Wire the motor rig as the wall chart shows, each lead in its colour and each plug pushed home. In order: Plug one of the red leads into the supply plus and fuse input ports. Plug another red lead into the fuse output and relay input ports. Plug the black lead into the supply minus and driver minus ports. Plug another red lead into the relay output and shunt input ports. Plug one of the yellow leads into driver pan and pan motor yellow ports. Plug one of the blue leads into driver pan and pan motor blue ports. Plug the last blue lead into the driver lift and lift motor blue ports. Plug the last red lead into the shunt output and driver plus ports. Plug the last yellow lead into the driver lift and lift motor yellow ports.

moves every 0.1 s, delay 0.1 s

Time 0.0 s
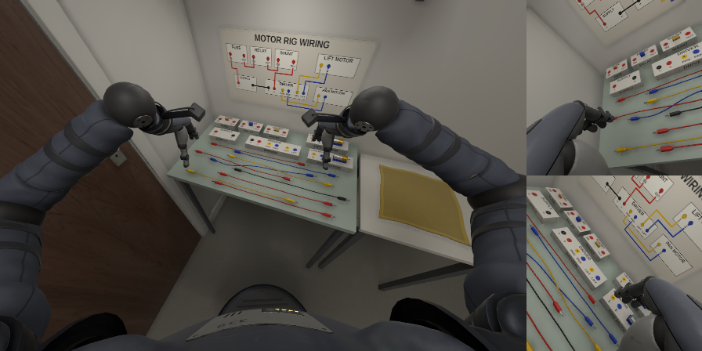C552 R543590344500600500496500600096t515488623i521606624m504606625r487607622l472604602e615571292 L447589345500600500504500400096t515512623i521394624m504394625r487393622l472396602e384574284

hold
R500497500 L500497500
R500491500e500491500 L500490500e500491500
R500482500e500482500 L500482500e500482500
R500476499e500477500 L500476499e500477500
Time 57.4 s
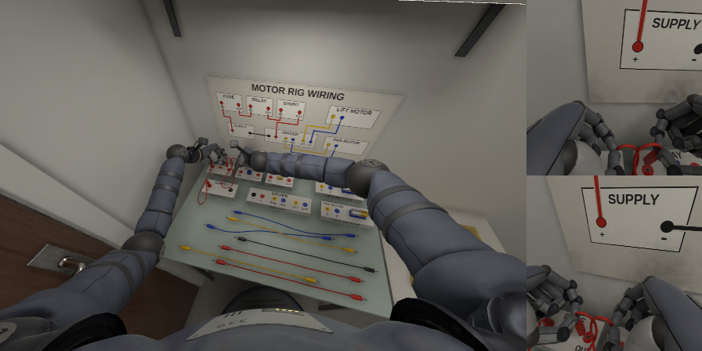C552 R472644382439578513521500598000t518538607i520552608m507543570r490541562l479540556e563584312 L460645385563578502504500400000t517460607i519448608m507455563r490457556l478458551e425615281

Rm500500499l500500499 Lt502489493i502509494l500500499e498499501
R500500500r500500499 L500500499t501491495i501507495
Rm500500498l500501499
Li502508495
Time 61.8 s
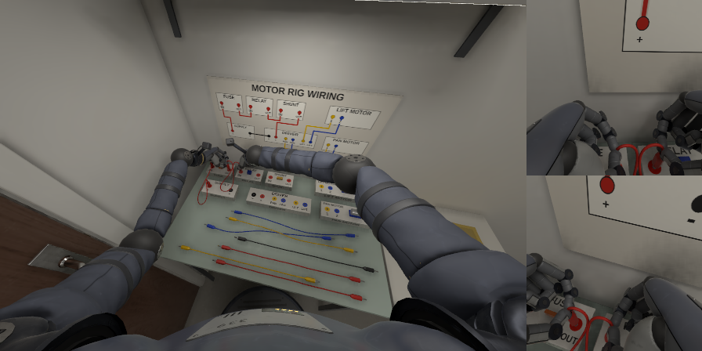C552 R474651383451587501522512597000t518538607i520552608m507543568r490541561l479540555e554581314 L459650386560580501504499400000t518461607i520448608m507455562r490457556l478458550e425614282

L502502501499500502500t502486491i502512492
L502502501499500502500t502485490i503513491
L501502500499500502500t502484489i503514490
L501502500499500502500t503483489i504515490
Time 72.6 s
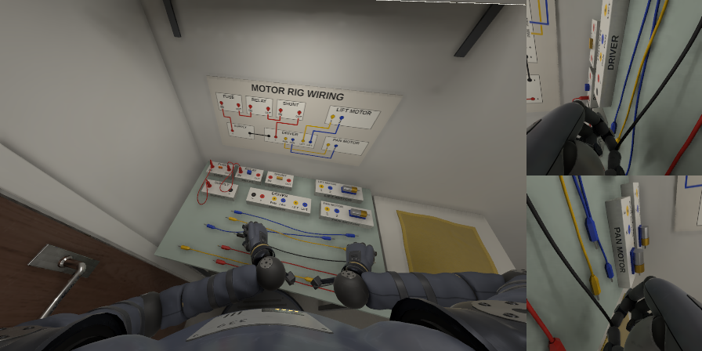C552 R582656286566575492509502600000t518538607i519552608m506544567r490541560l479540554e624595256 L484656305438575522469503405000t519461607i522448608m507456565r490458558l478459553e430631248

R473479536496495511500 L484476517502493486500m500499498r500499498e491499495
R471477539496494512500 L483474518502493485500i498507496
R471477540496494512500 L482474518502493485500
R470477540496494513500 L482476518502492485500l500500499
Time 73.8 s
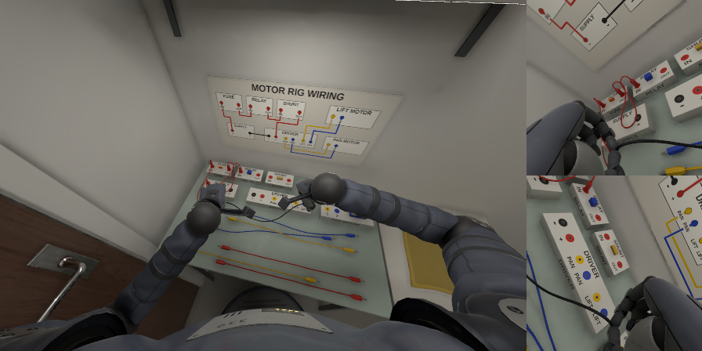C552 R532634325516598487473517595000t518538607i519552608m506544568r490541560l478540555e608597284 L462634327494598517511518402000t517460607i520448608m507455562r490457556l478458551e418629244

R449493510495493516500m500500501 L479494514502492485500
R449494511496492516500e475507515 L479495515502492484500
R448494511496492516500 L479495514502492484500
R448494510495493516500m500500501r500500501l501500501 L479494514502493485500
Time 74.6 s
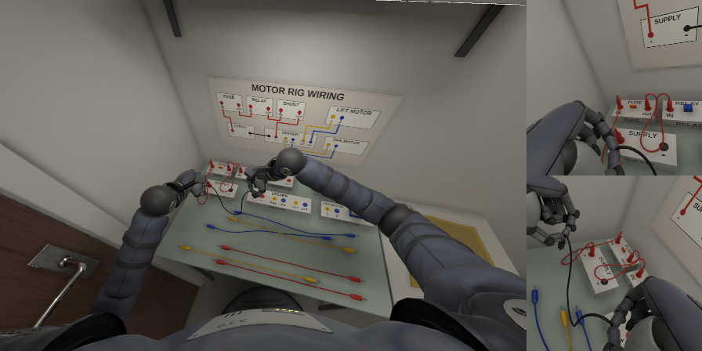C552 R486629334475592471446511584000t518538607i519552608m507544569r490541562l479540556e582604295 L447629340534590525540510409000t517460607i520448608m507455562r490457556l478458551e413627239

R454499513495492516500 L493503517501492485500e504501502
R463502516495493516500 L502508519501493487500e507502505
R488511519496495513500 L514513520502495490500
R515521520498496510500 L526518518501496493500i501508495
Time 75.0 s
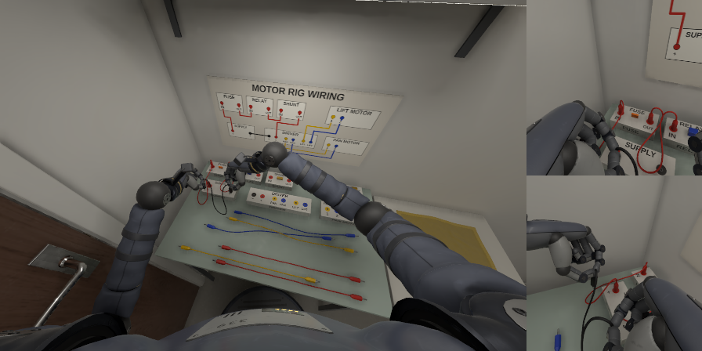C552 R471630340459583461436504577000t518538607i519552608m507544569r490541562l479540556e572607296 L448632348549581531550503413000t517460607i520448608m507455562r490457556l478458551e418629241

R533525521499497507500 L533520517501497495500t502489493i502510494
R537524519499498505500 L533519516501498497500t502488492i502511493
R532522516499499503500 L527518513501499498500t503486491i503512492e516503508
R525520513499499502500 L520517510500499498500e502500508
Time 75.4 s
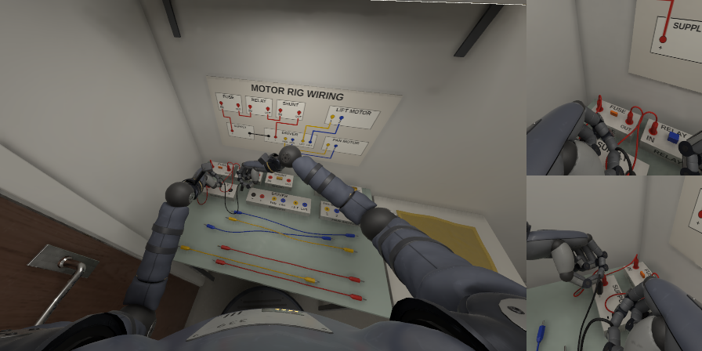C552 R483639348454578458433500574000t518538607i519552608m507544569r490541562l479540556e577608293 L460640355552578533553501415000t517460607i519448608m507455562r490457556l478458551e427631244

R517518509 L513516507t502488492i502511493r500500499e494498507
R511515506 L509514504t502492495i502507496e496498504
R506509502 L505508502
R503503500
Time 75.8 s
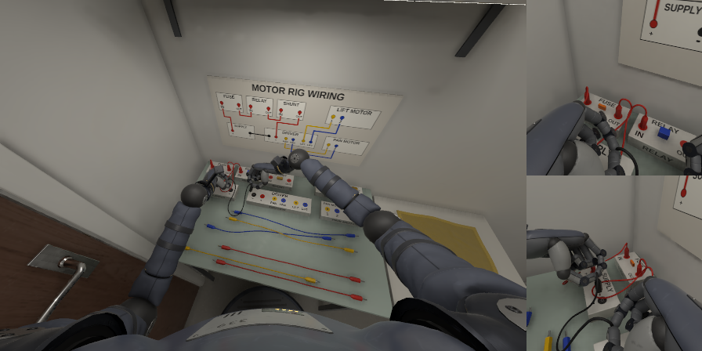C552 R489646351454578457432500574000t518538607i519552608m507544569r490541562l479540556e578609292 L465646357553578533553500415000t519461607i523448608m507455562r490457556l478458551e426631246

L500500500i498507496
hold
hold
hold
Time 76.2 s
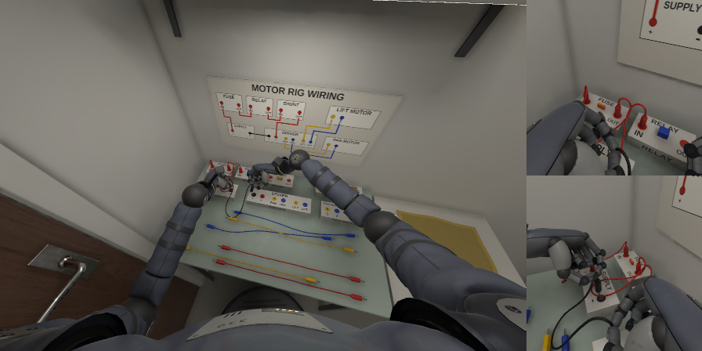C552 R490646351454578458433500574000t518538607i519552608m507544569r490541562l479540556e578609292 L465646357553578533553500415000t517461607i519448608m507455562r490457556l478458551e426631246

R500500500
hold
hold
L501502499502500499500
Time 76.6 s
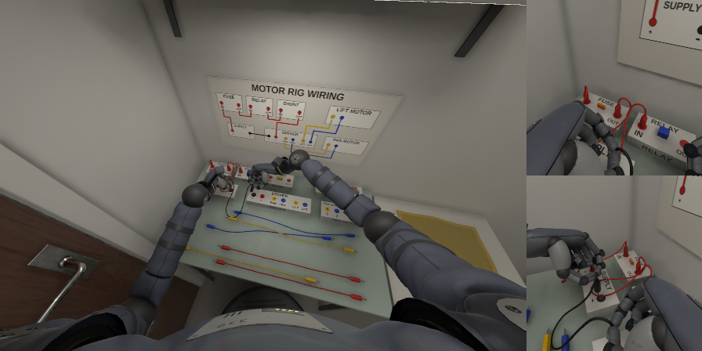C552 R490646351454578458433500574000t518538607i519552608m507544569r490541562l479540556e578609292 L465646357553578533553500415000t517461607i519448608m507455562r490457556l478458551e426631246

L503504499504500499500
L502506500504500499500
L500506501503500499500
L496505503
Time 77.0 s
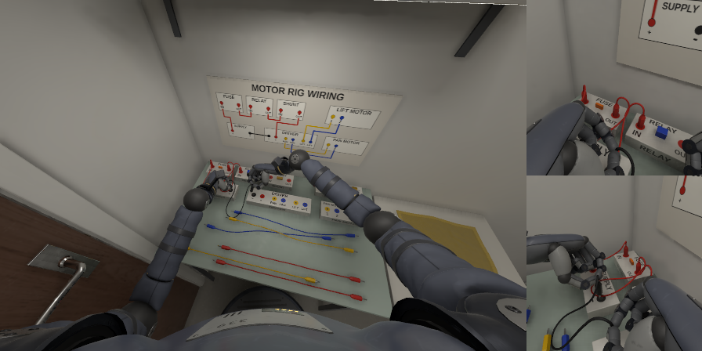C552 R490646351454578458433500574000t518538607i519552608m507544569r490541562l479540556e578609292 L466648357554575537553504415000t517461607i519448608m507455562r490457556l478458551e427631244

L494502505
L493499506
L493499505
L496498502
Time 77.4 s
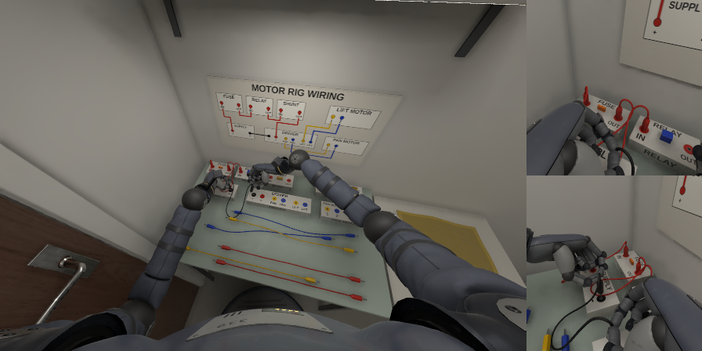C552 R490646351454578458433500574000t518538607i519552608m507544569r490541562l479540556e578609292 L463649360554575538553504415000t517461607i519448608m507455562r490457556l478458551e425631245

L501496499
L505493496
L508492494
L506494496
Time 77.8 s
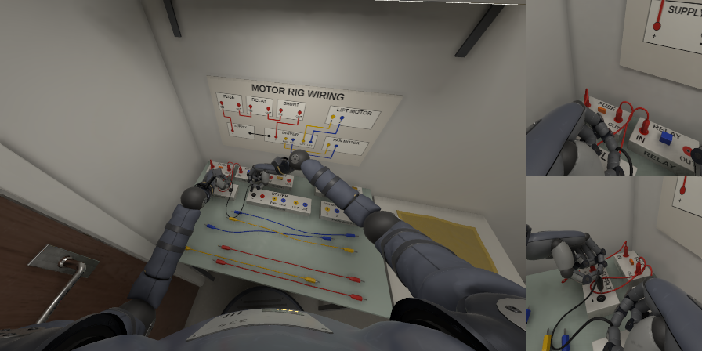C552 R490646351454578458433500574000t518538607i519552608m507544569r490541562l479540556e578609292 L465646358554575538553504415000t517461607i519448608m507455562r490457556l478458551e426631245

hold
hold
hold
R500501500501500499500 L501502499
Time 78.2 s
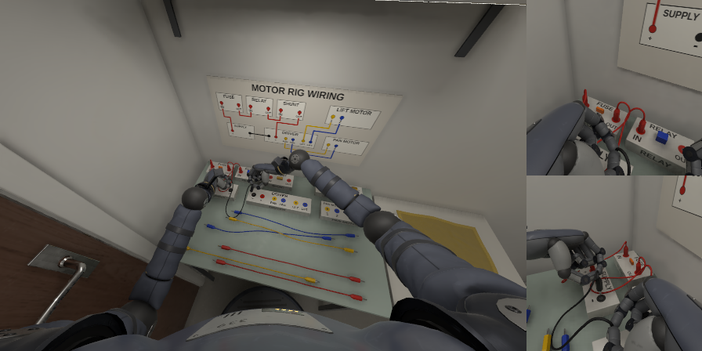C552 R490646351454578458433500574000t518538607i519552608m507544569r490541562l479540556e578609292 L465646358554575538553504415000t517461607i519448608m507455562r490457556l478458551e427631244

R501502500501500497500 L502503499
R502503500501500495500 L502504499
R502503500501500495500 L501504499
R501503500501500496500 L500504499
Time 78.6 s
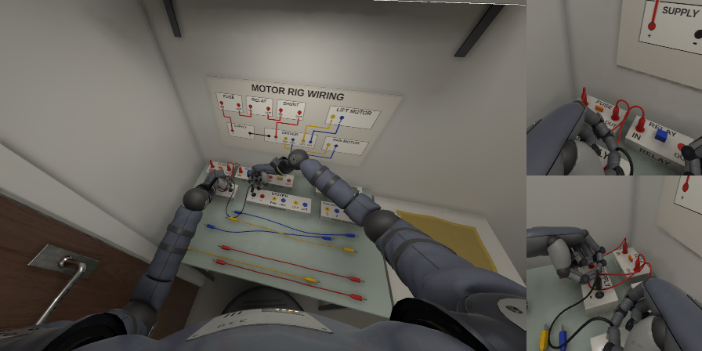C552 R490647351458581459433503574000t518538607i519552608m507544569r490541562l479540556e579608293 L466647358554575538553504415000t517461607i519448608m507455562r490457556l478458551e427631244

R501503499501500496500 L500503500
R501503500501500496500 L500502501
R501504501501500496500 L499502501
R501505501
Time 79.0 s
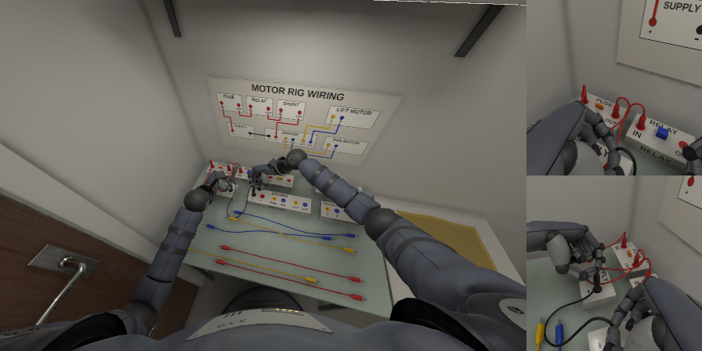C552 R491649351463584460433506574000t518538607i519552608m507544569r490541562l479540556e578608293 L466648358554575538553504415000t517461607i519448608m507455562r490457556l478458551e427631244

R500505501 L499502500
R500504501500500499500 L499502500
R499502500501500498500 L499502500
R499501500501500498500 L499502500
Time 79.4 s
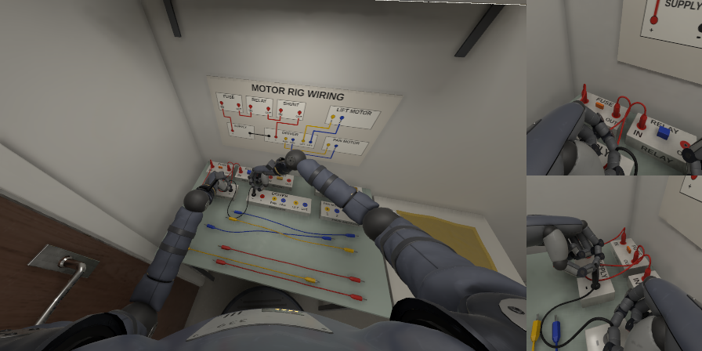C552 R491650351465585461433507574000t518538607i519552608m507544569r490541562l479540556e578608294 L465649358554575538553504415000t517461607i519448608m507455562r490457556l478458551e427631244

R499501500501500498500 L499502500
R499501500500500498500 L499502499501500500500
R499501499500500498500
R499501499501500497500 L500502500t502490494i502508495
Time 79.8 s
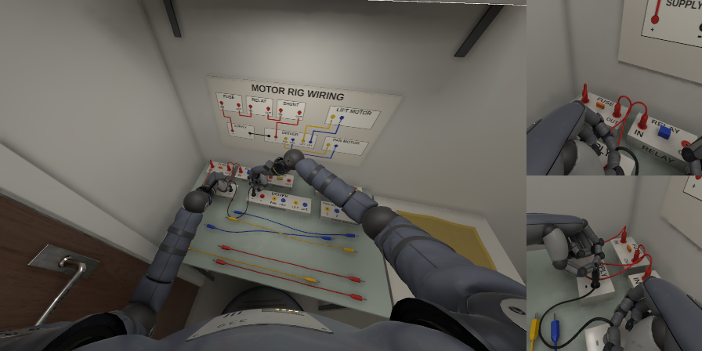C552 R491651351467586461433508574000t518538607i519552608m507544569r490541562l479540556e577607294 L465650358554575538553505415000t517461607i519448608m507455562r490457556l478458551e427631243

R499502500501500497500 L500502500501500499500t502489493i502509494
R499502500500500498500 Lt502490494i502508495
R499502499500500498500 L500502499t502489493i502509494
R498502499501500498500 L500503500t502487492i502511493
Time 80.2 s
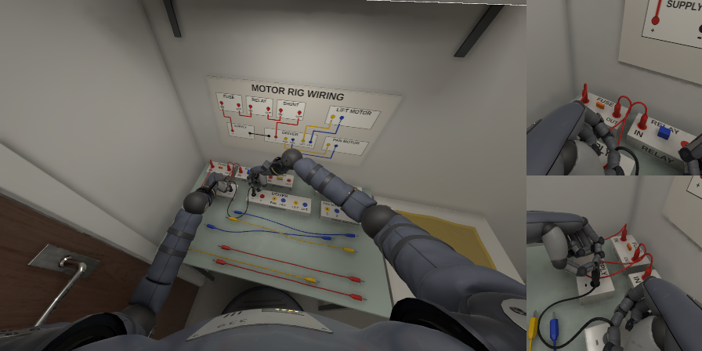C552 R490651351470588462434510574000t518538606i519552608m507544569r490541562l479540556e577607295 L465650358555574539553505415000t517461607i519448608m507455562r490457556l478458551e427631242

R498502499501500498500 L500503500501500500500t503486491i503512492
Lt503485490i503513491
Lt503483489i503514490
hold
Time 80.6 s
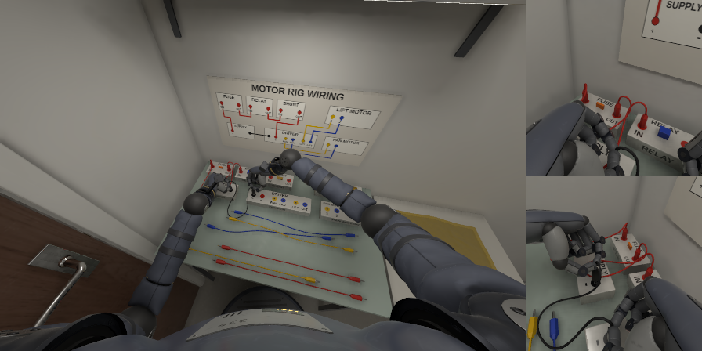C552 R490651351472589463434510574000t518538606i519552608m507544569r490541562l479540556e576607295 L465650358555573540553506416000t517460607i519448607m507455562r490457556l478458551e427632242

hold
R500506500 L501507500
R500510500 L501512500
R501513500 L501516500
R500513500 L500516500
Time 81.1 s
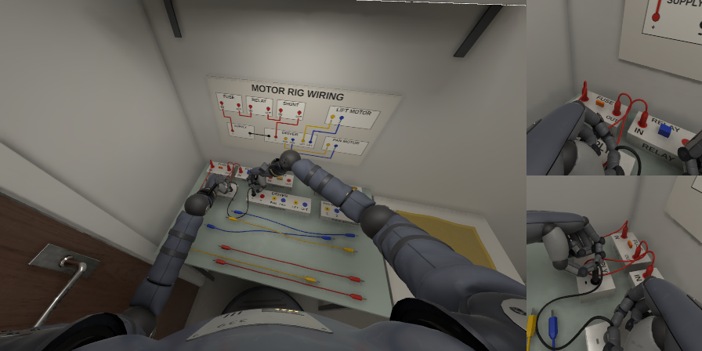C552 R490653352472589463434510574000t518538606i519551607m507544569r490541562l479540556e576607296 L465653359555573541553507416000t517460606i519448607m507455562r490457556l478458551e427632242

R500516500499500499500 L500519500
R500517499 L499520500
R499515499 L499517501
Lt502484491i503514492
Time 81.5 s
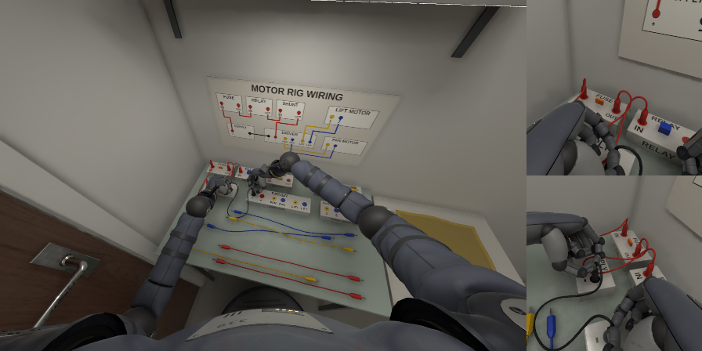C552 R490655353471589464434509575000t518537605i519551606m507544569r490541562l479540556e575608296 L465654359555572541553508416000t518460605i519448606m507455562r490457556l478458551e428632243

L499517501
hold
R500512499 L499516500
R500508499 L499511501
R500503499 L499505501
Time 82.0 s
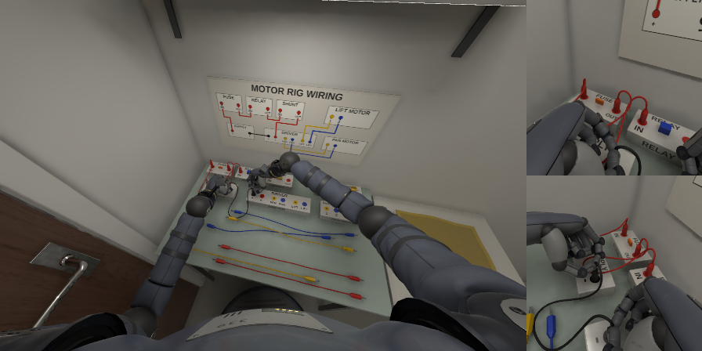C552 R490655352472589463434510574000t518537605i519551606m507544569r490541562l479540556e575608296 L465654359555573541553507416000t517460606i519448606m507455562r490457556l478458551e428632242

R500499499 L499501500
R500496500m500500501r500500501 L499498500e496499501
Rt500503499i500499499m500500502l500499501 L500497500t502490494i502508495m500500502r500501502l501500501
R500497500t500498500i499505500r500500502l500499502 Lt501501498i500497499m499501507r500502506l501501503
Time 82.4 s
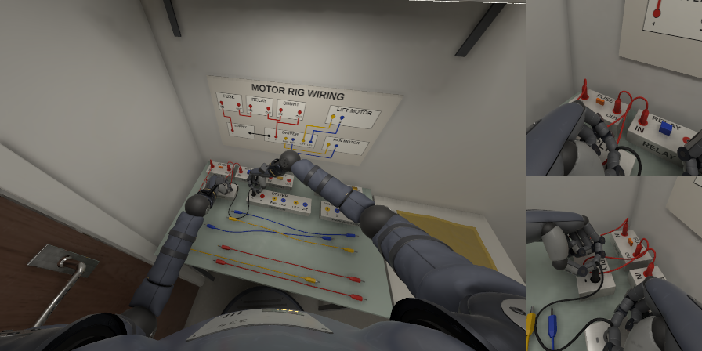C552 R490653351473589462434511574000t517538607i519552608m507544571r490541562l479540557e576607295 L465652357555574540553506416000t517461607i519448607m507455563r490458557l478458551e427632241

Rt500495500i499509500m500500502r500499503l500499503 L500499500t501508501i499489500m499500507r500502509l501502507
Rt500494500i499509500m500500502r500499503l500500502 Lt501510501i499488500m500501509l500502505
Rt500496500i499505500m500500502r500500502l500500502 Lt500510502i498490501r500501504
Rm500500502r500500501 Lt500504500i499496501m500501504r500500502l500500502
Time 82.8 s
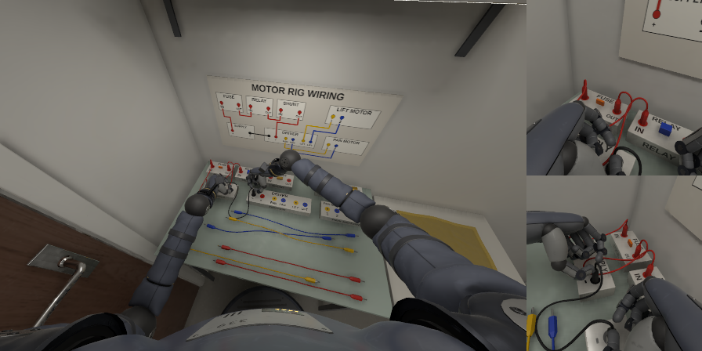C552 R490653351472588462434511574004t517533606i518561608m507544573r490540566l478539559e576607295 L465652358555573540553506416008t518470607i518437607m507456573r490460565l478461557e427632242

Lt500500499
Li500501500r500500501
Ll501500501
R500500500 L499500499
Ll500500501
R501499501 L499499499
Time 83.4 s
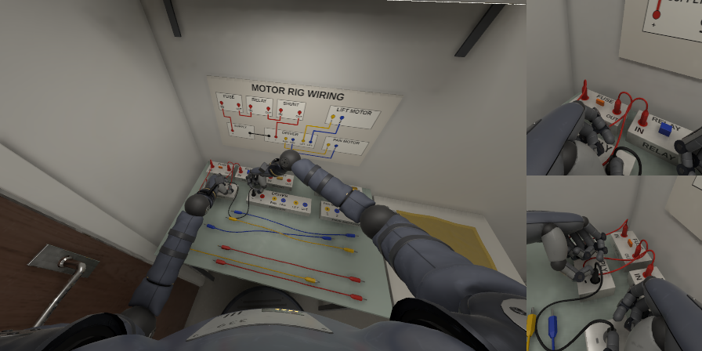C552 R490653351472588462434511574005t517532606i518561608m507543574r490540566l478539560e576607295 L465652357555573540553506415008t518470606i518436608m506457574r490460566l479461559e427632241

R502495503503500498500 L498496498498500502500
R504491505505500496500e506493505 L495492497497500505500
R506488507507500495500e508491506 L493488495496500507500
R509486507508500494500 L493487494495500507500
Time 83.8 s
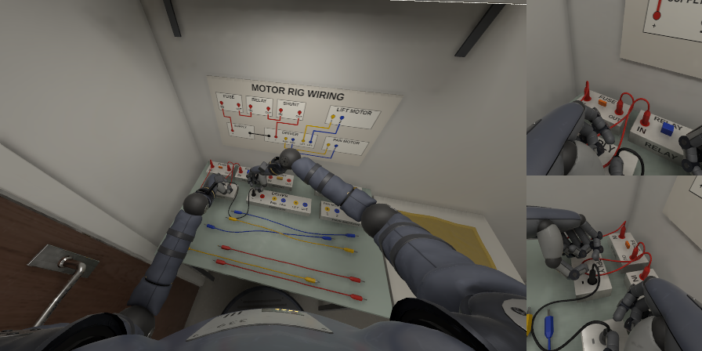C552 R492649353477592468434509575005t517532606i518561608m507543574r490540566l478539560e578604297 L463649356550578537553506415008t518470606i518436608m506457574r490460566l478461559e425631242

R513483503507501493500 L494483493495501508500
R518479498507503492500 L497480492495502509500
R527475490506505490500 L501474489496503511500
R534473484505506489500 L505471485497505513500
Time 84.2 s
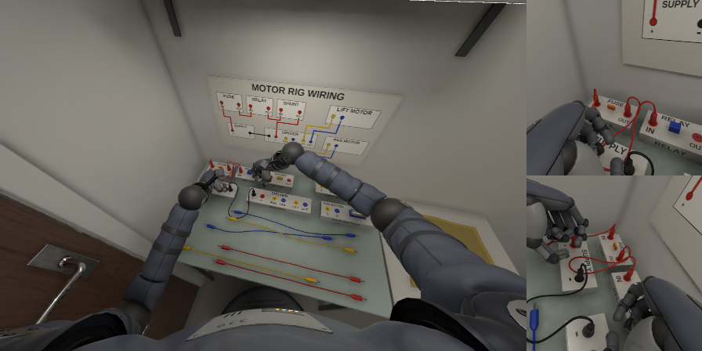C552 R499642354485596478438508578005t517532606i518562608m507543574r490540566l478539560e586601296 L461643353542585531551506414008t518470606i518436608m506457574r490460566l478461559e424630246

R540477480505507488500 L508477481497507515500
R543483479505508487500 L509487478497508515500
R546492478504509486500 L510495477498508515500e492497501
R547499478504509486500 L510499476498508515500
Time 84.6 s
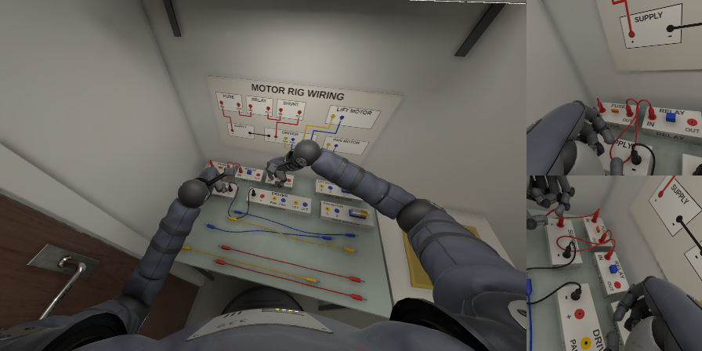C552 R516633346501599487449512585005t517532606i518562608m507543574r490540566l478539560e599596292 L464634344525594524540513409008t518470606i518436608m506457574r490460566l478461559e421629249

R547502478504509485500 L510502475498508515500
R547503478504509485500 L510503475498508515500
R547503479505509485500 L509505475498508515500
R547504479505509485500 L507506476497508515500
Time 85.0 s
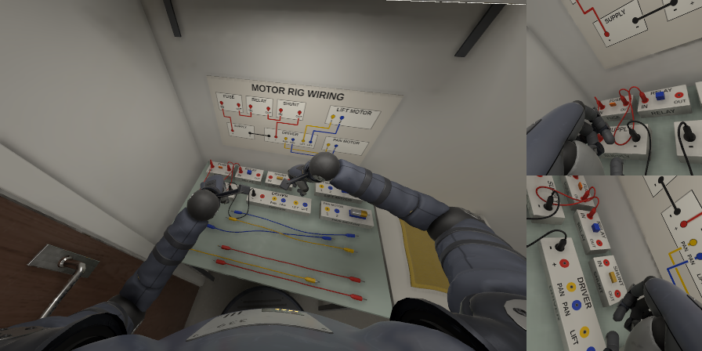C552 R540634336523597493466514593005t517532606i518562608m507543574r490540566l478539560e611593283 L467636332503598520523518405008t518470606i518436608m506457574r490460566l478461559e419629248

R547504478505509486500 L506507476497508515500
R547504478504509486500e522487480 L506508477497507515500
R546504476504509485500 L506510477497506515500
R542506473505509486500 L505511477497506515500
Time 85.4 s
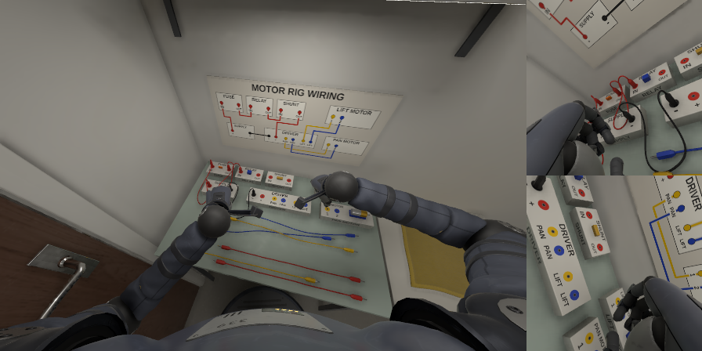C552 R561635326542591496482513598005t517532606i518562608m507543574r490540566l478539560e621588274 L469639321483597516509518402008t518470606i518436608m506457574r490460566l478461559e419629246

R534510466505508487500 L503512477497507515500
R525513459504507488500 L503513477497507515500e498500499
R514516453503505490500 L502514477496506516500e499500499
R505518451503504492500 L502514478496506516500
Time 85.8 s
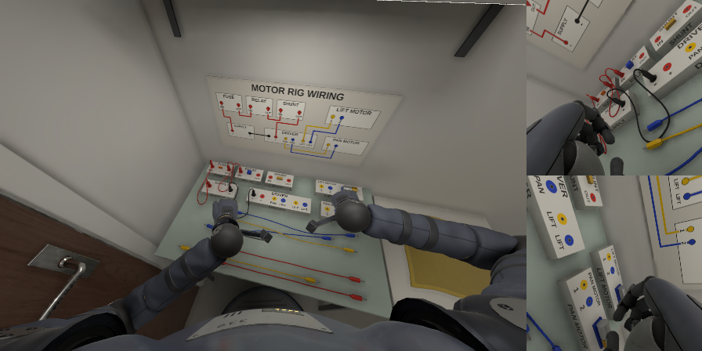C552 R573640309556583497494508600005t517532606i518562608m507543574r490540566l478539560e625589265 L470645311462591515496514401008t518470606i518436608m506457574r490460566l478461559e418629245

R500519450502504493500 L502514478497506515500e506503489
R498519452502503493500 L502514478497505515500e509506482
R498516460502502494500e491524477 L502512481497504512500e509505483
R499512469501502496500e491527461 L501509485498504509500e507503486
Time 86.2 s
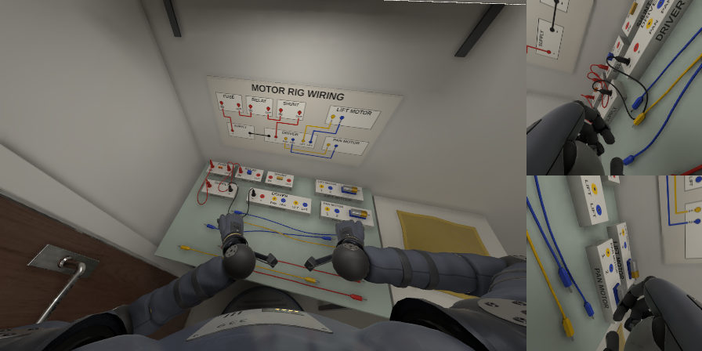C552 R573648290563577498498504600005t517532606i518562608m507543574r490540566l478539560e622598257 L470650303445582514486508401008t518470606i518436608m506457574r490460566l478461559e422630239

R499511473501502497500e491524455 L501508488498503508500e505503487
R499512473501502496500e491519459 L501510489498503509500e507502486
R500516472502502495500e489516465 L501515489498503509500e507502483
R500520476502502495500e489514470 L501518491499503508500e506502483
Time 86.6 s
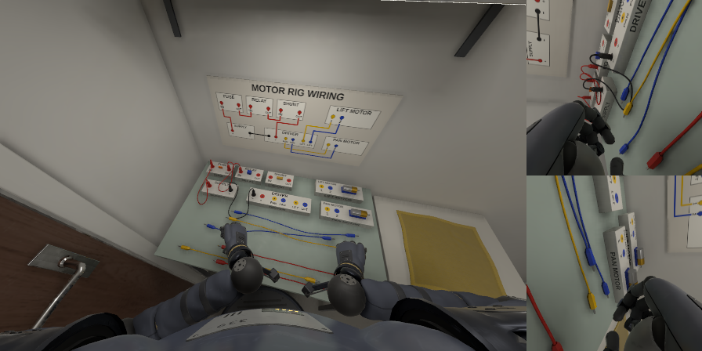C552 R573653278567574497502502600005t517532606i518562608m507543574r490540566l478539560e619606239 L470654298436575515480503402008t518470606i518436608m506457574r490460566l478461559e424631233

R499520487502502496500e488512478 L501517495499503506500e504501490
R499516497501502497500e490509485 L500514498499502504500
R499509500 L500508500
hold
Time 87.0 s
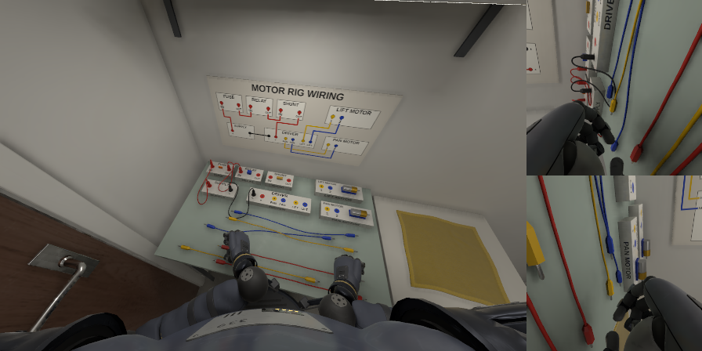C552 R573659274571571497505500600005t517532606i518562608m507543574r490540566l478539560e615610232 L470660296431571516477500403008t518470606i518436608m506457574r490460566l478461559e425632230

R500500500
hold
R500502500 L500502501
R501509500e497502491 L500509501
R501515500500501500500e494504485 L500514501500501500500
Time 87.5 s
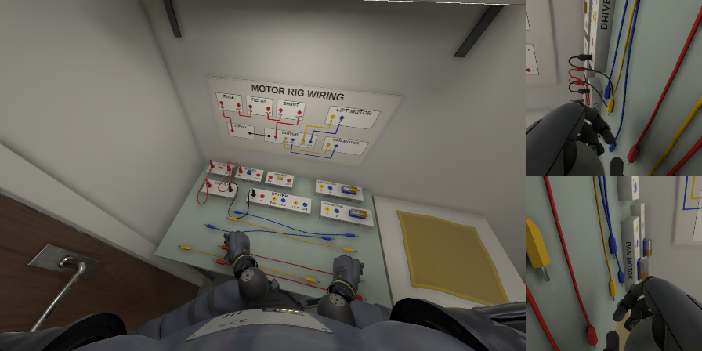C552 R573661274571571496505500600005t517532606i518562608m507543574r490540566l478539560e614610231 L470662296431571516477500403008t518470606i518436608m506457574r490460566l478461559e425632230

R501516500e492505483 L500516500
R500515500t500505500i501495500e493504485 L500516500t500495500i501505500
R500514500e494504488 L500514500
R500510500i501495500e495503491 L500510500i501505500
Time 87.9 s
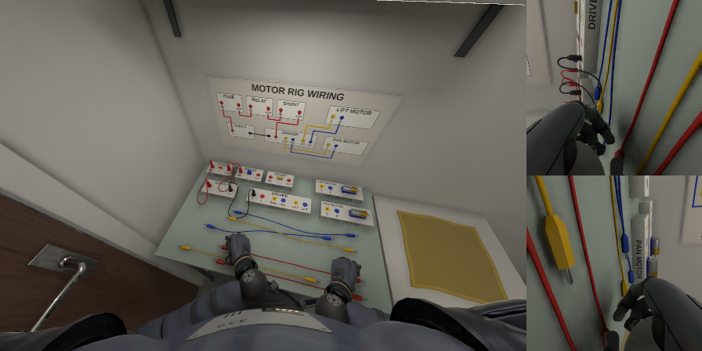C552 R573668274571571496506500600000t517536606i519558608m507543574r490540566l478539560e611612224 L470668297431571517476500403003t518467607i518440608m506457574r490460566l478461559e425632230

R500505500i500495500e496501492 Li500505500
Ri500495500e497500494 Li500505500
Rt500501500 Lt500499500
Rt500502500i500495500 Lt500498500i500505500
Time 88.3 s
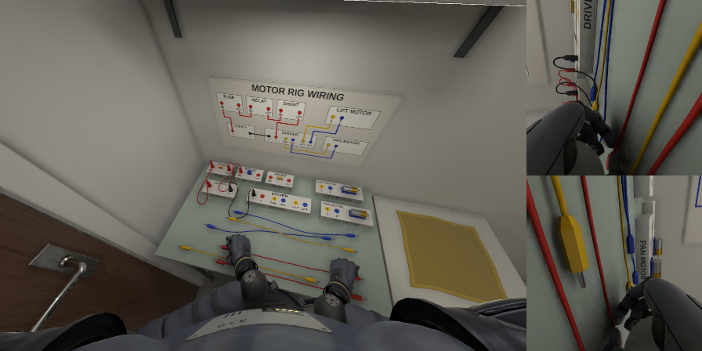C552 R573669275570571496506499600000t517537606i519555608m507543574r490540566l478539560e610613222 L470669297432571517476501403000t517465606i518443608m506457574r490460566l478461559e425632230

Rt500504500e498501495 Lt500497500
Rt501499500i501495500 Lt501497500i501505500
Ri501495499e497501491 L499504498t501497500
R500501498 L499502498t500496500i500505500
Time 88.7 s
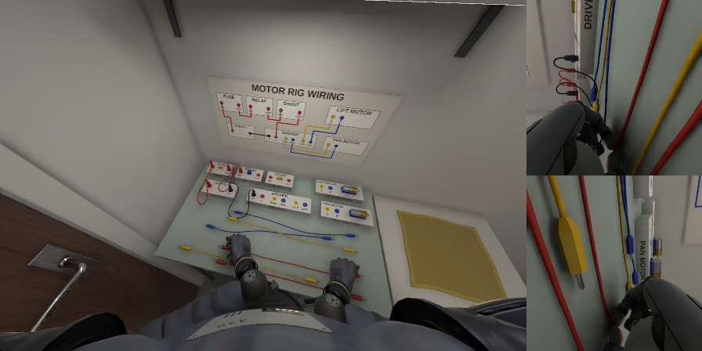C552 R573668275570571497506499600000t518537607i519552608m507543574r490540566l478539560e609613220 L470669297432571517477501403000t517462606i519446608m506457574r490460566l478461559e425632230

R499496497499501500500i501495499e495501490 L500497497i500505500
R499489498500503500500t500503499i500498499l500500499e493502488 L500490496t500501500i501505499
R498482498500504500500t500507497i500496497m500500497r500500497l501500497e490503486 L501482497t500499499i500502499
R497480498500504499500t500506498i500498498e489503486 L501480497t501495497i501504497m500500499r500500499l501500499
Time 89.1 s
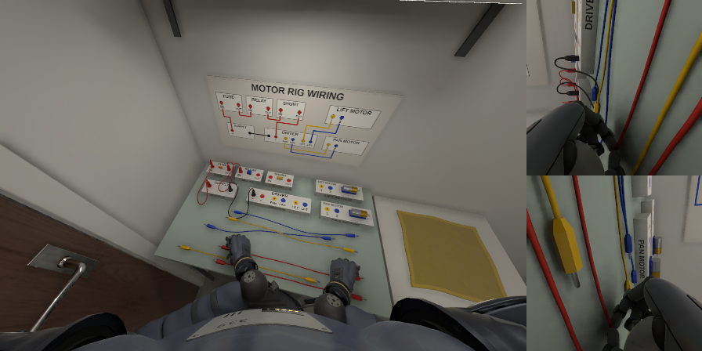C552 R573664274570571493509500600000t518537607i519551608m507544573r490540565l479539559e607614215 L470664296431571517476500403000t518462607i519448609m506457574r490460566l478461559e425632229

R497484499500503499500m500500497r500500497e489503488 L502483498m500500497r500500497l501500498
R498489500500502500500m500500497r500500497l500500498e492502491 L501489499t500495498l501500497
R500495500m500500497 L501495500m500500497r500500497
Rm500500497l500501498 Lm500500497r500500497l500500498
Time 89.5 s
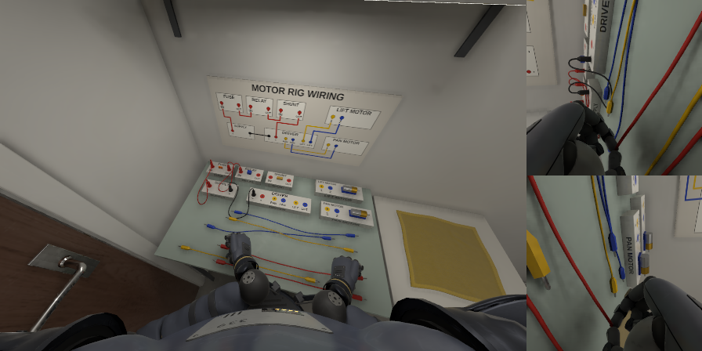C552 R572659274570571491513500599000t518537607i519551608m507544570r490540562l479539556e603615211 L471660295431571517476500403000t518461607i519448608m506457571r490460563l479460557e426632230

R500500500r499501498 Lm500500497l500499498
Rl500501499 Lr500499498
R498498503500500501500t500506497i501495497 L500499502500500499500t500494497i501505497m500499498
R496495511501500504500t500508496i501493496m500501498r500501498l500501498e493504497 L500495505499500496500t501491495i502508495m500499498r500499498l500499498
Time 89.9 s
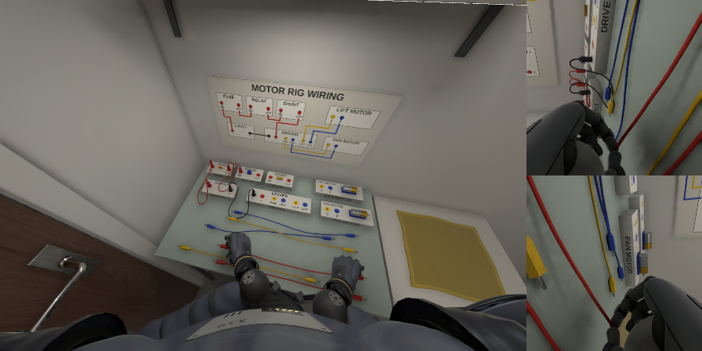C552 R571659275569572491512500599000t518538607i519551608m507544567r490541560l478540554e603615211 L471659296432572517476500403000t518461607i519448608m506456567r490459560l479459555e426632230

R493490522502501507500m500500497e489508498 L500491509498500493500m500500497r500499497
R490484532502501511500r500501498l500501498e489511509 L500486514497500490500m500500497l500499498
R488480541503501515500t501508495i502493495m500501497r500501498l500501498 L500481518497500486500i497505497r500499498l500500498
R487478546503501517500 L500479521497500484500m500499498r499499498l500500498
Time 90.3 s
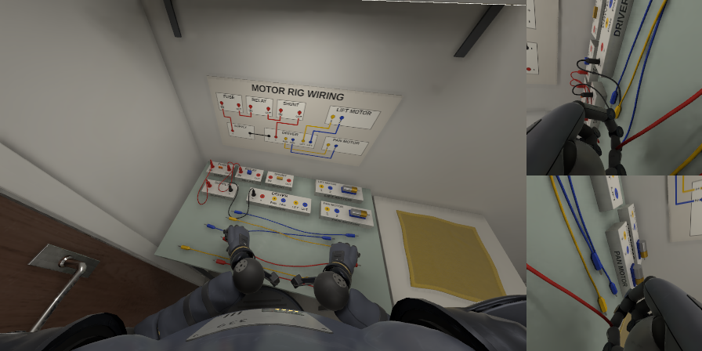C552 R567653287557582493514499599000t518538607i519551608m507544564r490542557l478542552e598619215 L472654301443581514476500403000t519460606i524450607m506456564r490458558l478458552e425632233

R486477548503500518500r500501498 L500478522496500483500
R485477548504500518500 L500477523496500483500i499507496r499499499
R485477548504501518500t500509496i499493496e485513539 L499477523496500483500r500499499
R485477548503501518500 L499479523496500483500
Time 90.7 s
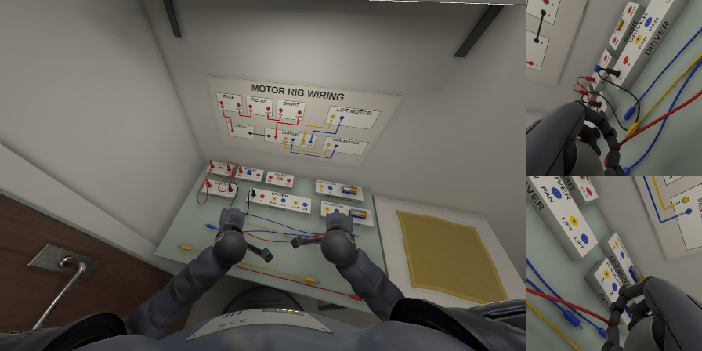C552 R559643311530595497516498599000t519538607i522551608m507545563r490543556l478542551e592626230 L472644312468594508477500403000t517460607i521449608m506455563r490457556l478459551e425631238

R483478547503501518500t500508496 L500480524496500483500
R477479544504501519500t499509495i499492495 L500480526496500483500
R470481539504501518500 L499481527497500482500e502497520
R463484533504501517500t499508496i499493496 L498482528497500482500
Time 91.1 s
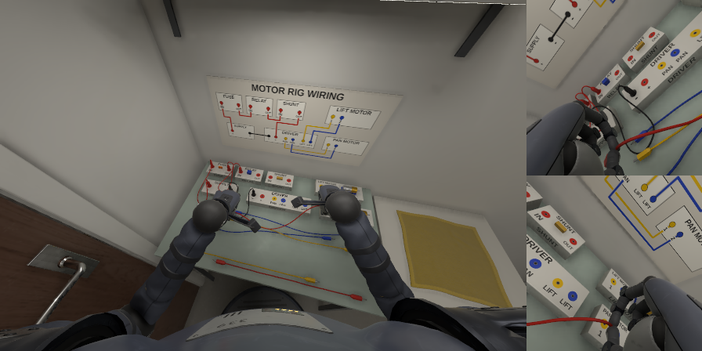C552 R549635327507600500517499599000t519538607i521551608m507545563r490543556l478542551e581630247 L473637321490599503477501403000t517460607i521449608m506455563r490457556l478459551e426631246

R458486529503501516500e473502529 L498484529496500483500
R454487525503501515500t500508495e481498529 L499485531496500483500
R453489522503501515500t501510494i502491494e491495529 L499486533496499483500e496492526
R452490521503501515500t501511493i502490493e497492530 L499487534496499483500e492490528
